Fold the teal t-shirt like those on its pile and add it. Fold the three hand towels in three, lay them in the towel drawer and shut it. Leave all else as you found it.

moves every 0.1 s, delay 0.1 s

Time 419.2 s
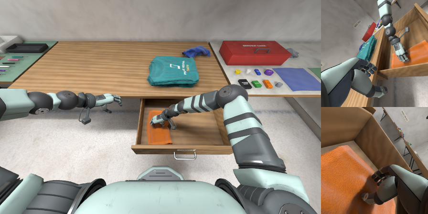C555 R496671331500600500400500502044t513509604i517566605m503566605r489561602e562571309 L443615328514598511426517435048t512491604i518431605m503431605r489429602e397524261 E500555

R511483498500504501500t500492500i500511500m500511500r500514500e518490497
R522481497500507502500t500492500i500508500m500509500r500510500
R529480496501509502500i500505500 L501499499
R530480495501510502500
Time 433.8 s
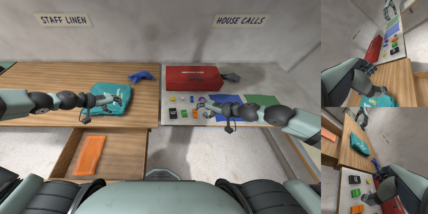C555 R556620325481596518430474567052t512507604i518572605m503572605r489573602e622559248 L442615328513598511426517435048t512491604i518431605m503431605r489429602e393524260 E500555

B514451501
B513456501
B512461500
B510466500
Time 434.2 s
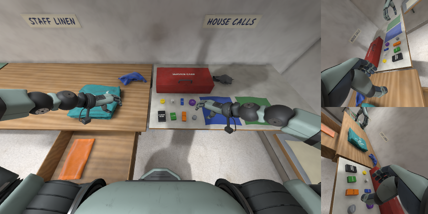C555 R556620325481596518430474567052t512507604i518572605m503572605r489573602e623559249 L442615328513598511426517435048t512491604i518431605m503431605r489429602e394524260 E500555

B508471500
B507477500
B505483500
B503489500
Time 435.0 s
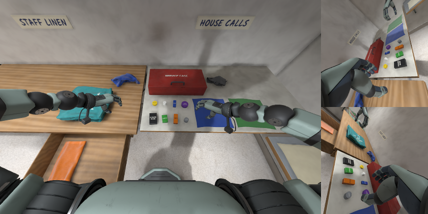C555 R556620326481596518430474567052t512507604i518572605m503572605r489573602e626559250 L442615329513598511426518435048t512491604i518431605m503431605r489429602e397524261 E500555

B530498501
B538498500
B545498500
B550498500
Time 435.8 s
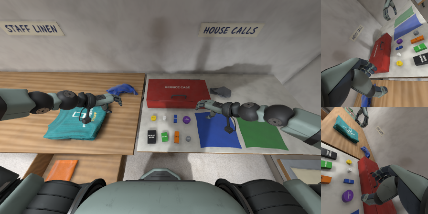C555 R556620326481597518430474567052t512507604i518572605m503572605r489573602e626559247 L443615329513598511426517435048t512491604i518431605m503431605r489429602e397524259 E500555

B551498500
B546498500
B540498500
B533498500
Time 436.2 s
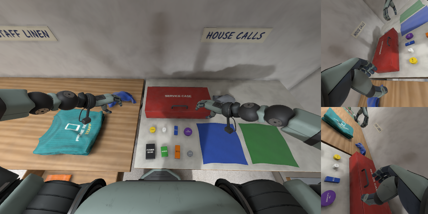C555 R556620325481597518430474567052t512507604i518572605m503572605r489573602e626559246 L443616328513599511426517435048t512491604i518431605m503431605r489429602e397524258 E500555

B525498500
B515499500
hold
hold
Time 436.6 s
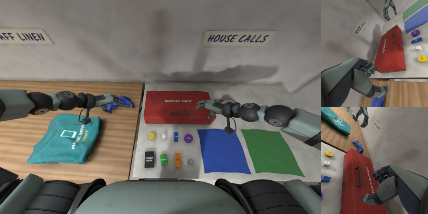C555 R556620325481597518430474567052t512507604i518572605m503572605r489573602e626559247 L443616328513599511426517435048t512491604i518431605m503431605r489429602e396524259 E500555

hold
hold
hold
hold
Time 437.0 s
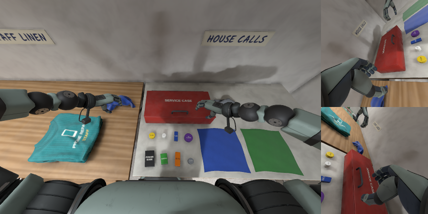C555 R556620326481596518430474566052t512507604i518572605m503572605r489573602e626559250 L443615329513598511426518435048t512491604i518431605m503431605r489429602e397524262 E500555

hold
hold
hold
hold
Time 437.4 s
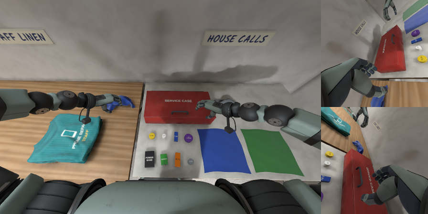C555 R556620325481597518430474567052t512507604i518572605m503572605r489573602e626559249 L443615328513598511426517435048t512491604i518431605m503431605r489429602e397524261 E500555

L500510509501501499500m500499500
L501520520i500499500
L501525525501501498500
L501524524502502498500
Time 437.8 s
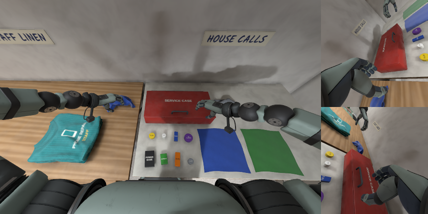C555 R556620326481597518430474567052t512507604i518572605m503572605r489573602e626559250 L443621334515598512425519436049t512492604i518430605m503430605r489429602e397528267 E500555

L501523522502502498500
L501522521502501498500t501501500m500499500r500499500
L501523522502501498500
L501524523502502498500i500499500
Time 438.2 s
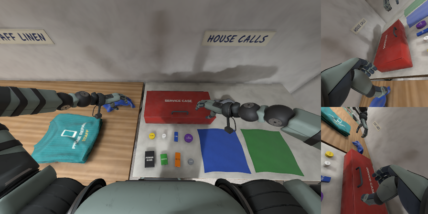C555 R556620325481597518430474567052t512507604i518572605m503572605r489573602e626559249 L444631344518597514425522438050t512492604i518430605m503429605r489429602e397538278 E500555

L501524523502502498500
L501524523502501498500t500501500
L501523522502501499500
L501523522502502499500i500499500m500499500r500499500
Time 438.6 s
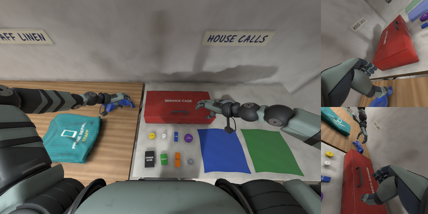C555 R556620325481597518430474567052t512507604i518572605m503572605r489573602e626559249 L444642355521597515424526441051t513493604i518429605m503429605r489429602e400550288 E500555

L501523522502502498500
L501524523502501498500
L501524523502501498500
L502522521502501498500
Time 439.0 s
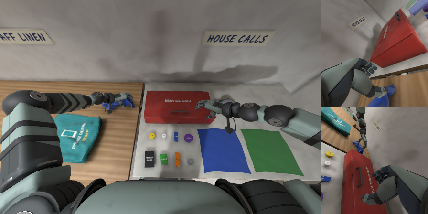C555 R556620325481597518430474567052t512507604i518572605m503572605r489573602e626559249 L445653365524596517423529444052t513493604i518428605m503428605r489428602e405564295 E500555

L501513513
L500503504501500500500
hold
hold
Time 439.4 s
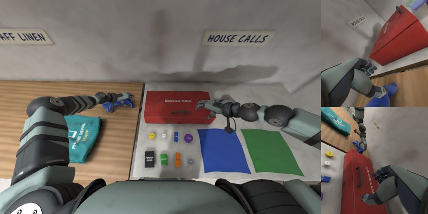C555 R556620325481597518430474567052t512507604i518572605m503572605r489573602e626559249 L445658370525595518423531445052t513493604i518428605m503428605r489428602e408574298 E500555

hold
L499500499
L500502499499501502500t500501500
L502504500496501505500
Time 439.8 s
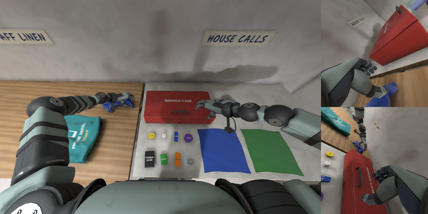C555 R556620325481597518430474567052t512507604i518572605m503572605r489573602e626559249 L445658370525595518423531445052t513493604i518428605m503428605r489428602e408574298 E500555

L504506501495501508500m500499500
L504507501495502509500
L504507501494502509500i500499500r501499500
L504507501494501509500
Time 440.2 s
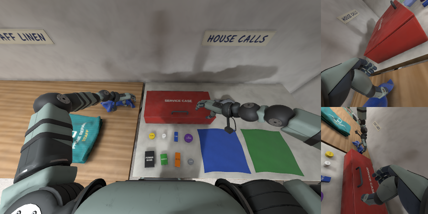C555 R556620325481597518430474567052t512507604i518572605m503572605r489573602e626559249 L446661370513599509418515445053t513494604i518428605m503427605r489428602e414572301 E500555

L503508501494501509500r500499500
L503508501494502509500
L503508500496502507500
L501508499498501503500
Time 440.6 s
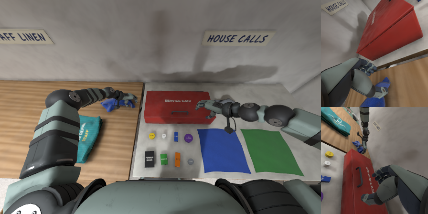C555 R556620325481597518430474567052t512507604i518572605m503572605r489573602e626559249 L448665371501600501416502446054t513494604i518427605m503427605r489427602e420572304 E500555

L499509498
L499509498
L500509499
L500509499
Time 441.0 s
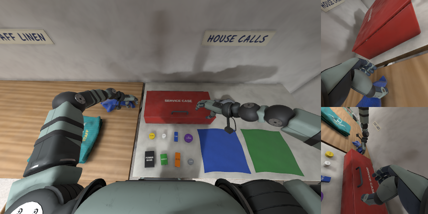C555 R556620325481597518430474567052t512507604i518572605m503572605r489573602e626559249 L447669371500600500416500446054t513494604i518427605m503427605r489427602e422576305 E500555

L500508499
L500508499
L500509499
L499509498
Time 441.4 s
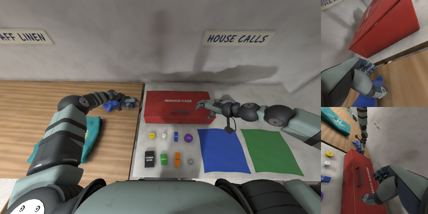C555 R556620325481597518430474567052t512507604i518572605m503572605r489573602e626559249 L448673371500600500416500446054t513494604i518427605m503427605r489427602e423582304 E500555

L499506498
hold
L500500499
hold
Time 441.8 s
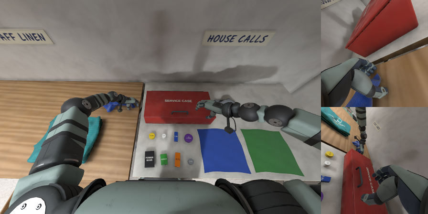C555 R556620325481597518430474567052t512507604i518572605m503572605r489573602e626559249 L448675371500600500416500446054t513494604i518427605m503427605r489427602e424583304 E500555

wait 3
L498499499
hold
L499499498
hold
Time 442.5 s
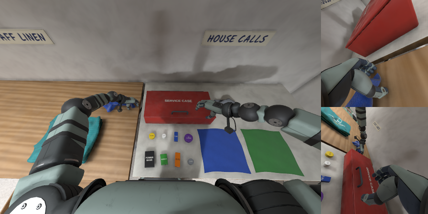C555 R556620325481597518430474567052t512507604i518572605m503572605r489573602e626559249 L447675371500600500416500446054t513494604i518427605m503427605r489427602e424584304 E500555

hold
L498499501t500498500i500502500m500502500r500501500
L496499503t500495500i500503500m500501500r500504500
L496499504t501485499i500508500m500504500
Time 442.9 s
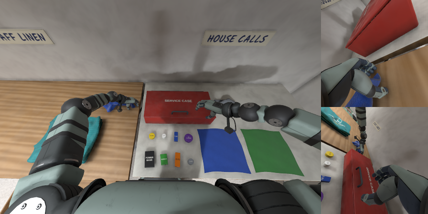C555 R556620325481597518430474567052t512507604i518572605m503572605r489573602e626559249 L447675372500600500416500446052t513493604i518428605m503428605r489427602e424585304 E500555

L497499504t500498500i500503500m500503500r500502500
L498499502t500493500i500505500m500503500r500501500
Lt499505500i500498500m500501500
Li500498500
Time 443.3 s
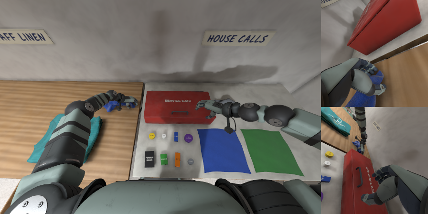C555 R556620325481597518430474567052t512507604i518572605m503572605r489573602e626559249 L446675373500600500416500446041t513486604i518433605m503431605r489430602e424587304 E500555

Lt500501500i500502500m500501500r500502500
Lt500498500m500505500r500505500
Lt500492500i500504500m500502500
Lt500499500i500501500r500501500
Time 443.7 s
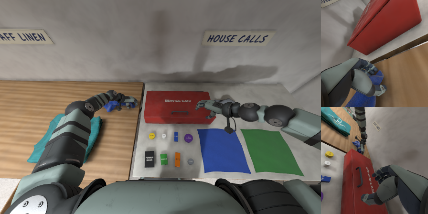C555 R556620325481597518430474567052t512507604i518572605m503572605r489573602e626559249 L446675373500600500416500446039t513486604i518435605m503434605r489434602e424587304 E500555

Lt500498500i500502500m500502500r500503500
Lt500497500i500505500m500505500r500505500
hold
Lt500499500i500501500m500502500r500504500
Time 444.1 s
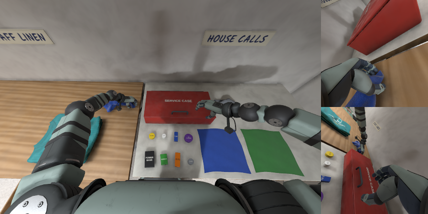C555 R556620325481597518430474567052t512507604i518572605m503572605r489573602e626559249 L446675373500600500416500446032t513482604i518439605m503437605r489438602e424587304 E500555

Lt500493499i500504500m500502500r500505500
Lt501486497i500508498m500504499
Lt502480494i499512497m500506498r500504500
Lt503476491i499514496m500508498r500504500
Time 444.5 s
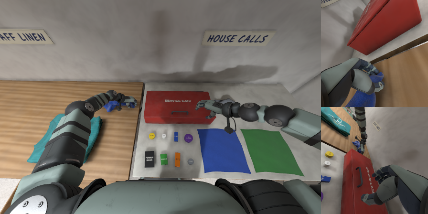C555 R556620325481597518430474567052t512507604i518572605m503572605r489573602e626559249 L446675373500600500416500446022t513476603i518443605m503440605r489443602e424587304 E500555

Lt502482492i500511496m500507498
Lt501486494i500510497m500506499r500504500
Lt501486494i500512496m500505499
Lr500503500
